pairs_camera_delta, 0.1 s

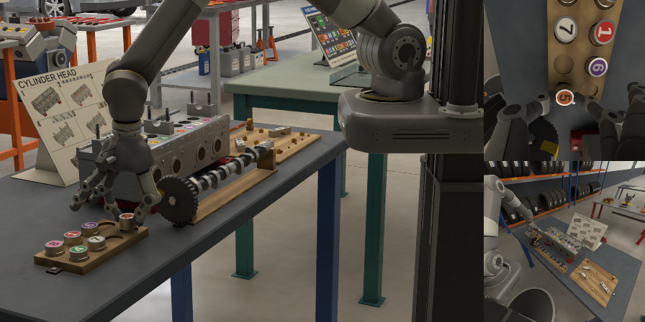R -239 111 1594, -3 95 31, -89 -17 43, 27, tips 0 -26 175, 30 115 165, 0 25 177, -30 113 167. Base. Camera 614, -1 -96 -29

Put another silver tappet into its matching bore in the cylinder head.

position x=+1 y=-38 z=-5 grip=-15 thumb thumb_x=+0 thumb_y=+34 thumb_z=-16 index index_x=+0 index_y=-8 index_z=+5 middle middle_x=+0 middle_y=-50 middle_z=-29 ring ring_x=+0 ring_y=-6 ring_z=+4 | base forward=+0 left=+0 turn_left=+0.0
